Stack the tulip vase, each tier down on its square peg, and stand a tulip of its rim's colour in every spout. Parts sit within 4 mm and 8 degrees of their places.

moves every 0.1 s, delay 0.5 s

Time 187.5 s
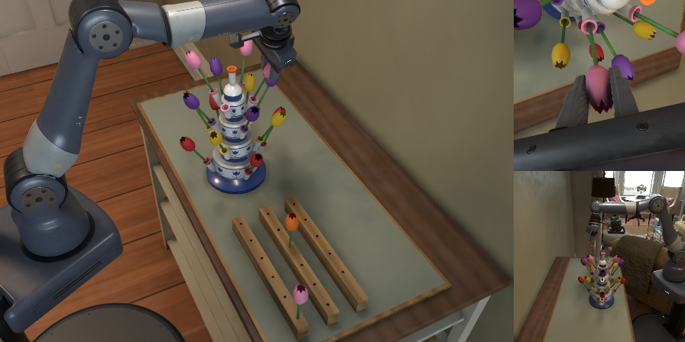C545 R512684511494592538447465577024e438618456

hold
hold
hold
R499499499500500500518
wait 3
R500492496
R501478490
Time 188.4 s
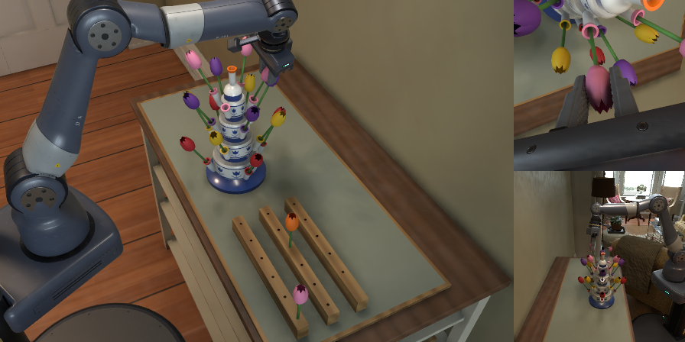C545 R512684511494592538447465577025e438618456

R502472482500500500504
R502477473499501500500
R504487462497501500500
R505498454496501500500
R506507449496501500500
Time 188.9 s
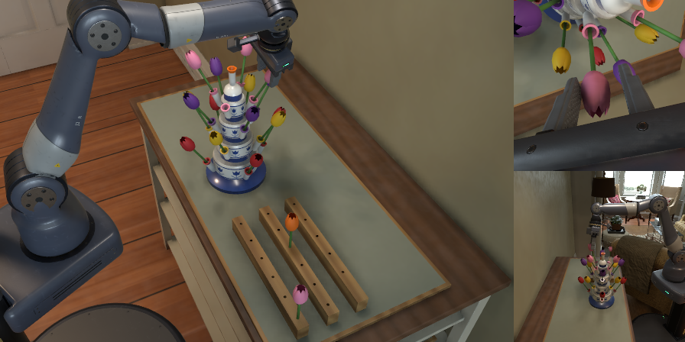C545 R512682509494592538447465577042e437618455

R506513447496501499500
R506518447495502499500
R505520448494502500500
R505522449494502500500
R506523450494502500500
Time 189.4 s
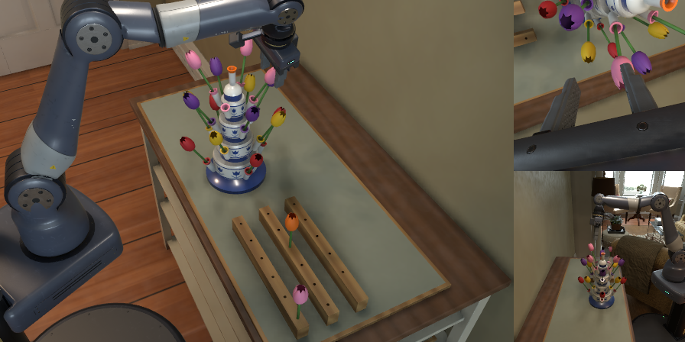C545 R514674494494594535448467579046e436616450

R506523451494502500500
R505525451494502500500
R505524452494501499500
R505525452494501499500
R505525452494502500500
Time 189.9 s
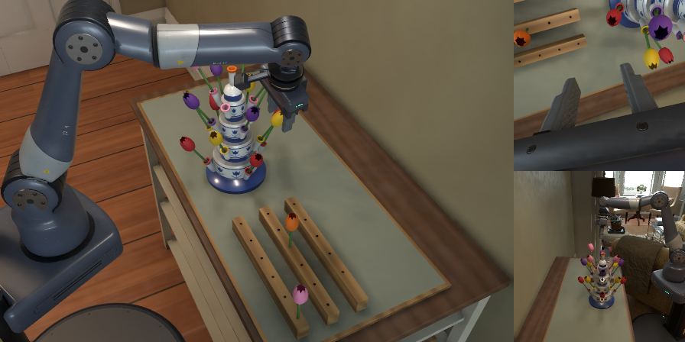C545 R518685463496596526451476583046e437616440

R506525452494502500500
R506526452494502499500
R505527452494502499500
R505527453495502499500
R505528454495501500500
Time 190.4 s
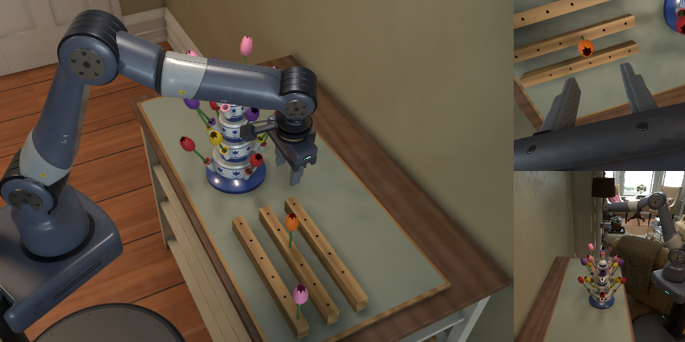C545 R521699437497599516453485587046e442619433

R505530457495501500500
R504534462496502499500
R503538471497501499500
R501539484497501500500
R500536495
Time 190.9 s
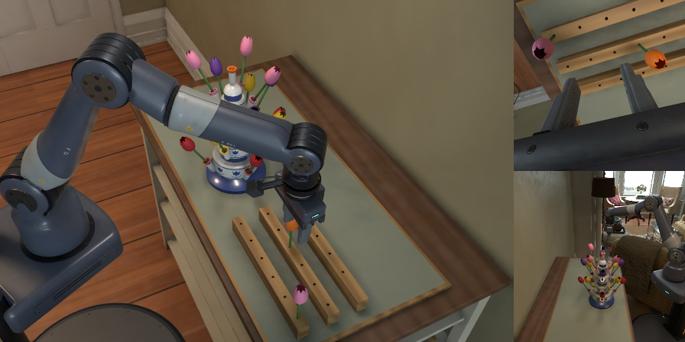C545 R525712413498600507456493589046e448624426

R499529500
R499518501
R499507501
hold
hold
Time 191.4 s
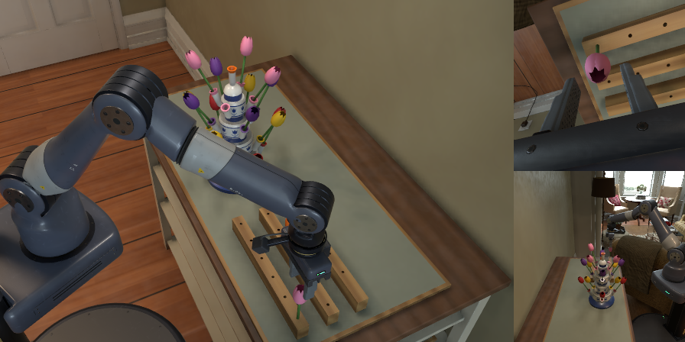C545 R527733395498600501458499591046e458635417

hold
hold
R499499501
hold
hold
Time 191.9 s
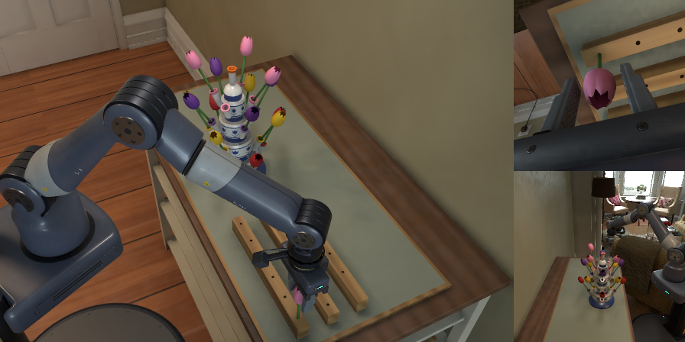C545 R527740396498600500458499591046e459636417

hold
R500499500500500500476
hold
R499500501
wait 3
R499491500
R499475500
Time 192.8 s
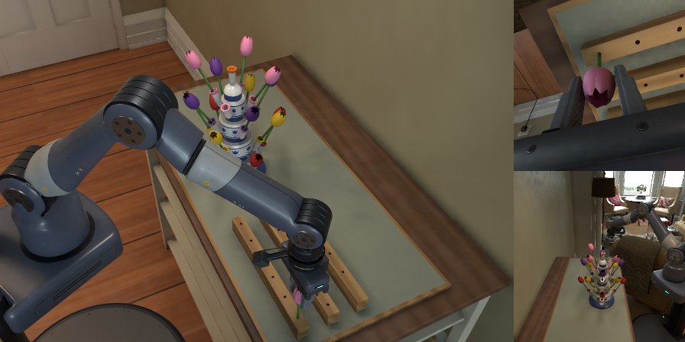C545 R527740396498600500458499591031e459636417

R499460501500500500497
R498453502501500500500
R495453509502499499500
R490457521503498498500
R484461532503498498500
